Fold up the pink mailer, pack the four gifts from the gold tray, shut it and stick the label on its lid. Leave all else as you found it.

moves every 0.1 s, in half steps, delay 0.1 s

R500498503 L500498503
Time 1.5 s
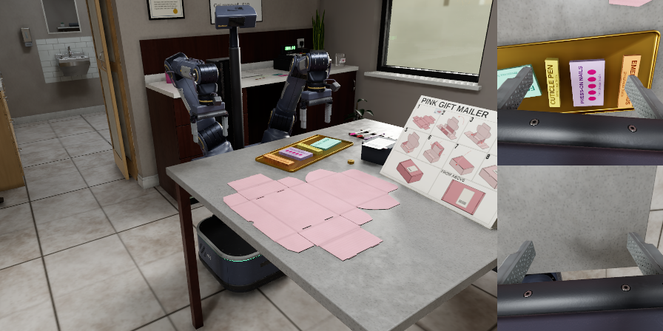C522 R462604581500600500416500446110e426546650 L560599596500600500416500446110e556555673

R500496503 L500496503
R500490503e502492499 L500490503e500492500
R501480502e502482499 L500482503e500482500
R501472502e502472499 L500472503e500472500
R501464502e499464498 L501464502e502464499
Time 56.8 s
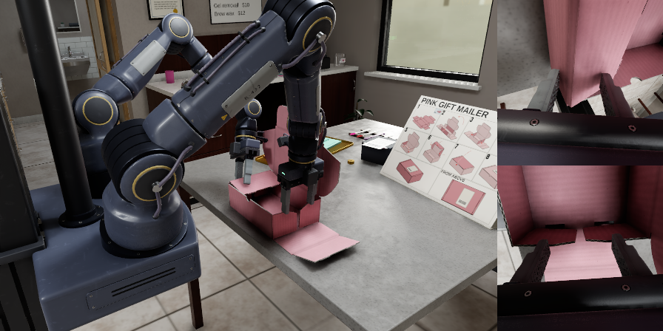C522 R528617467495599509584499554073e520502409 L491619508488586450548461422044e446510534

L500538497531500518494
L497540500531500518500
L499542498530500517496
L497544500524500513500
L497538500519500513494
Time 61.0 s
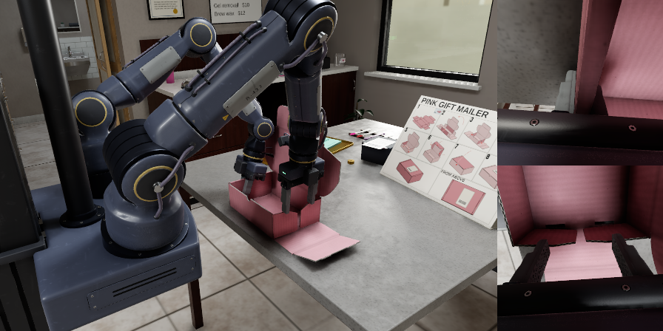C522 R528617467495599509584499554074e520502408 L490634512472594483552500415009e464512516

hold
hold
hold
R497500500500500500518
hold
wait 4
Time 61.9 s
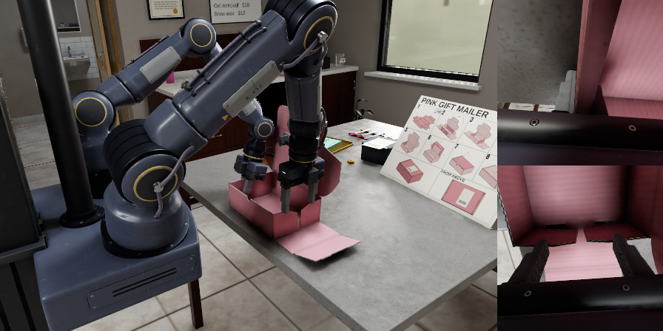C522 R528617467495599509584499554083e520501408 L490633511471594483552500415009e464512516

hold
hold
R501488483500500500460
R506468458498500501460
R515462427498502501460
R522476405498506501460
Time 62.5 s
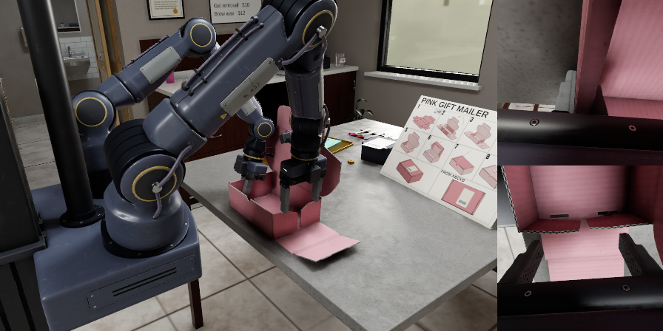C522 R529613461494599509584500554082e519499404 L490633511471594483552500415009e464512516

R525492408500520503460
R520500434498540507460
R515504459498554510460
R513504468498558510462
R515504469499560511500
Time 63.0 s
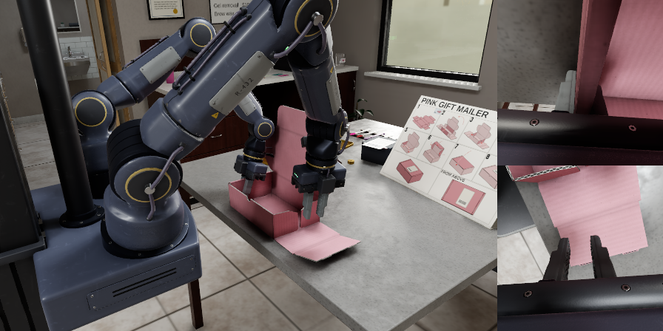C522 R534612444492599510596505527016e516495391 L490633511471594482552500415009e464512516

R517504470498560513500
R518504469496560511500
R517504470498560510500
R517506470498558510500
R518506472499558511500
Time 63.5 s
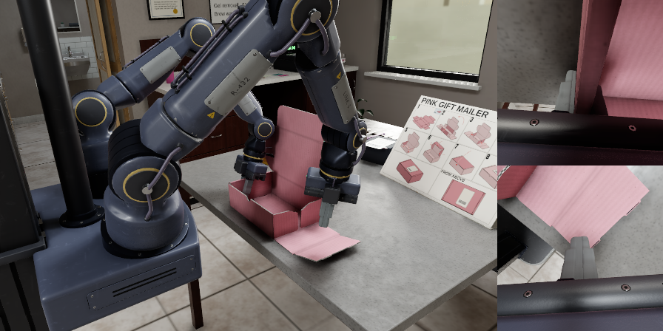C522 R539613436488598514595515474000e516495388 L490633511471594483552500415009e464512516

R516508473499560511500
R515508477498560510500
R513510478496560511500
R513512481498558510500
R516526481502548512500
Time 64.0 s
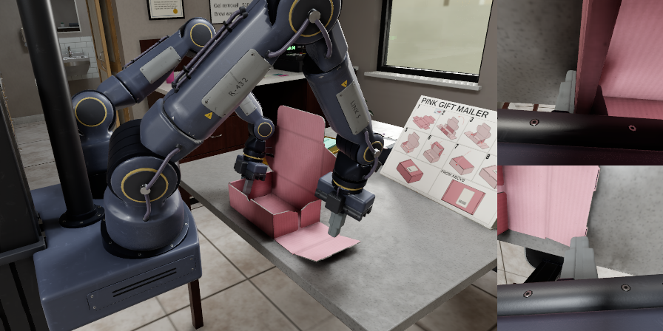C522 R544615430487597519567522429000e516496386 L490633511471594483552500415009e464512516

R522546479508532512500
R524568485513514512500
R522586495518506511500
R511572504515500508500
R503540503
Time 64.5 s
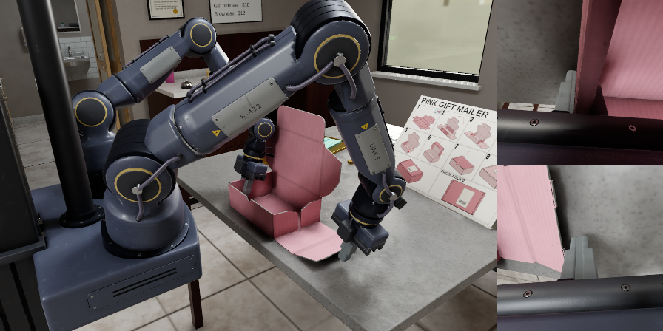C522 R549631427481593530548536420000e526508381 L490633511471594483552500415009e464512516

R500506503
hold
hold
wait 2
R496498501
hold
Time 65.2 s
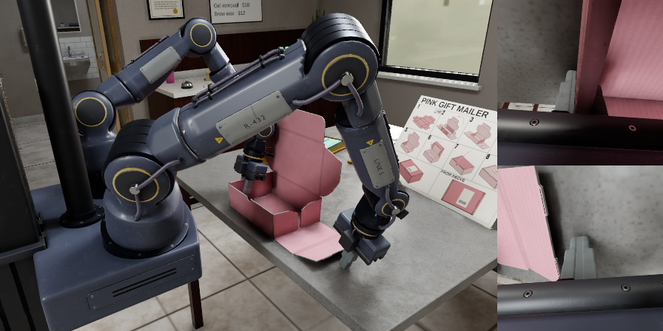C522 R549634427480593532549537421000e529514379 L490633511471594483553500415009e464512516

hold
hold
R490498519
R481496537500498500500
R480486535
R485472523
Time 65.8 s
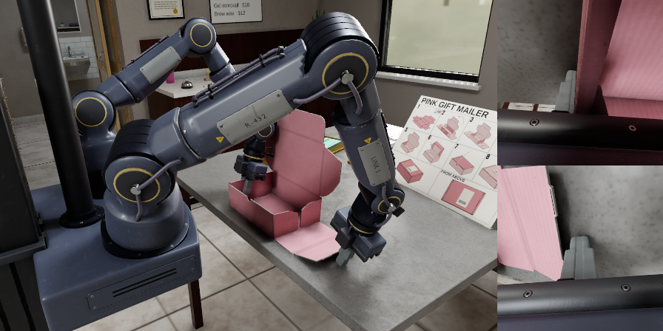C522 R548633430480593532549538421000e529513382 L490633511471594483553500415009e464512516

R487448522
R481430530
R474424538
R471430540501500502540
R469454537509496513540
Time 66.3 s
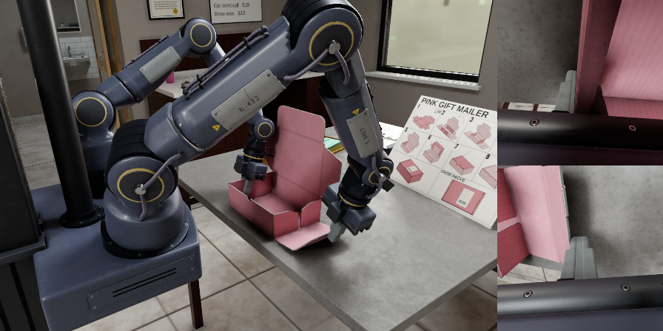C522 R544620437480593532549537421000e523503385 L490633511471594483552500415009e464512516

R469478529515494524540
R479496512512494521540
R490500506505498509540
R494500502501500502540
R496500501500500500540
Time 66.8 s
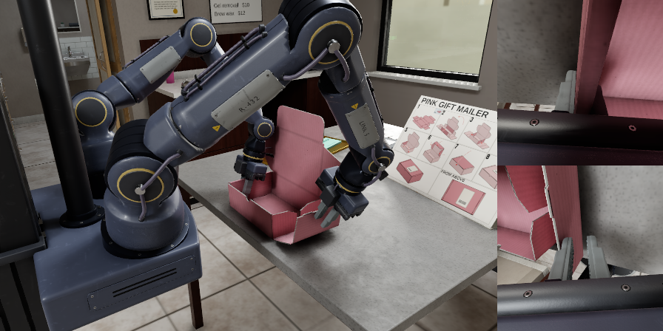C522 R539614443468587537546548426023e523503383 L490634512471594483552501414009e464512516

R496500498500500500533
hold
hold
R497500500
hold
R496502501500498503500
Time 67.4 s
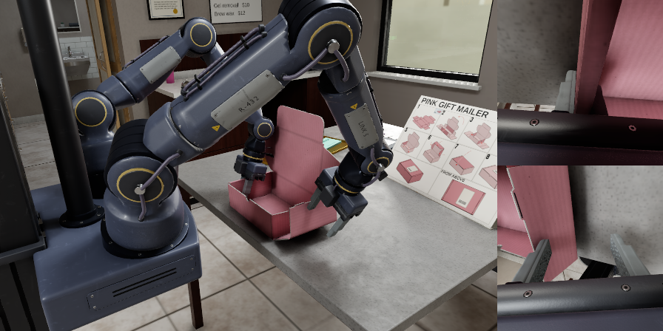C522 R538614443469587538546549426070e523503383 L490634512471594483552501414009e464512516

R481510508506492513500
R465518517512486527500
R456524522516482534500
R457522523514484535500
R454522523514484535500
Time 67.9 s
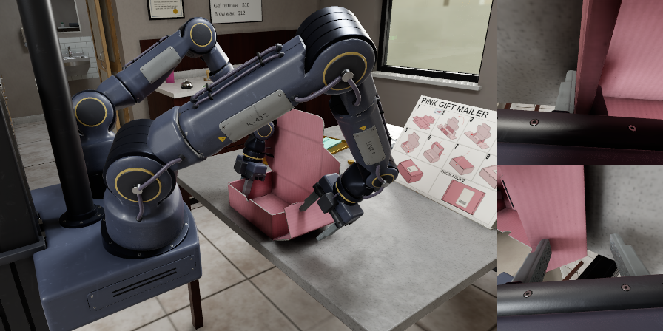C522 R532618447450576541542563434070e528512383 L490634512471594483552501414009e464512516

R455518525514484532500
R461502531511488519500
R467484538504496507494
R466476550493500495500
R463480558484500490485
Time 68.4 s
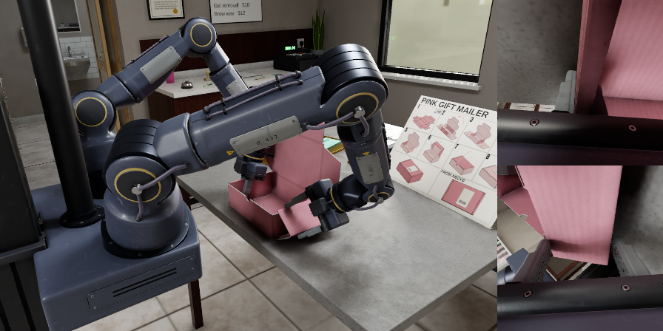C522 R523619454433562541534575443071e534524386 L490633511471594483552501414009e464512516

R466490555474500485500
R471498546469500482496
R482508528466500479500
R492514509466500479494
R498518501468500477500
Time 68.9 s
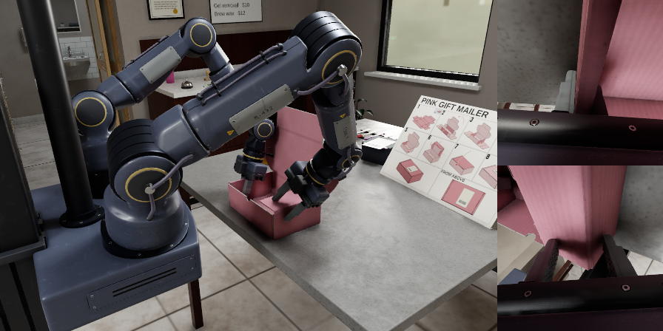C522 R516618465444579523544552427048e529513403 L490634512471594483552501414009e464512516

R498522501469500479495
R499530498468500480500
R499536498468500480495
R502540496469500479500
R500540497472500482496
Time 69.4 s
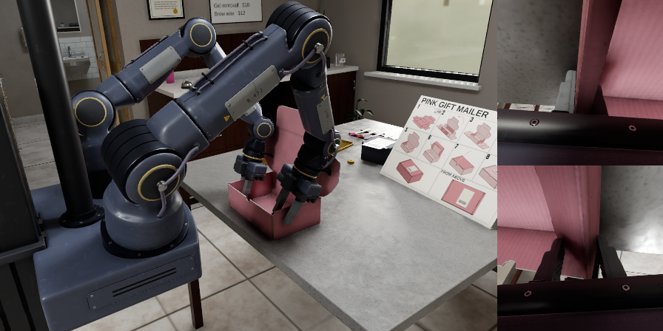C522 R517624465459591497551521417038e521508421 L490634512472594483552501414009e464512516

R502538496476500484500
R500536494480500486494
R502524493488500492500
R500512494496500498490
R504504489500500500490
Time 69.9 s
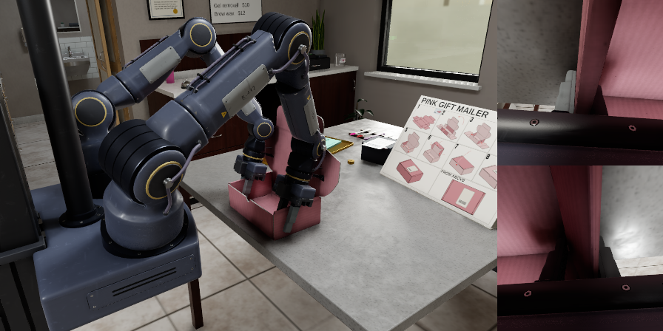C522 R517631464470593481552499415026e515512435 L490634512472594483552500415009e464512516

R502500490501500502490
R505498488
R502496490500500500500
R504494492
R502496493
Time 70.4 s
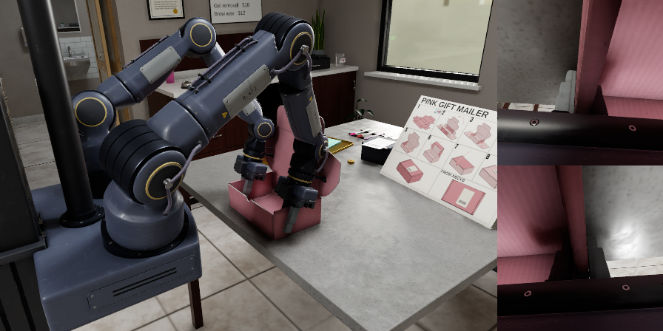C522 R518631462469593481552500415015e515512434 L490633511471594483552500415009e464512516

R502506493
R500518494
R500522494
R500524494
R500520494498502501493
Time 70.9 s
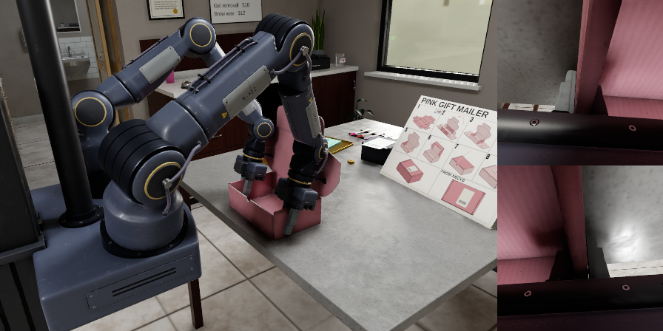C522 R518633462471594482553500415014e516512434 L490634511472594483552500415009e464512516

hold
hold
hold
R495516497
R495522497
